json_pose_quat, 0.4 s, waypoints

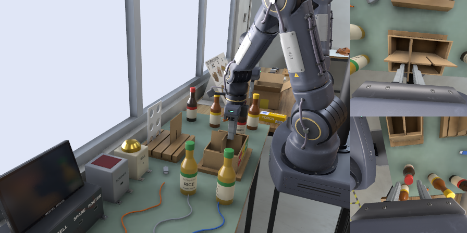R 329 -176 200, 0 0 -100, 100 0 0, 44. L 311 92 128, 0 0 -100, 0 -100 0, 22. Base. Camera 134 1017 555, 37 -85 -37, -92 -40 2
{"right": {"position": [0.329, -0.176, 0.200], "rotation": [0.001, -0.707, -0.707, 0.002], "gripper": 0.044}, "left": {"position": [0.311, 0.092, 0.128], "rotation": [0.000, -1.000, 0.002, -0.001], "gripper": 0.022}, "base": [0.000, 0.000, 0.000]}

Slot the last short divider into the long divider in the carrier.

{"right": {"position": [0.330, -0.176, 0.199]}, "left": {"position": [0.353, 0.084, 0.162], "rotation": [0.000, -0.995, 0.100, -0.001]}, "base": [0.000, 0.001, 0.000]}
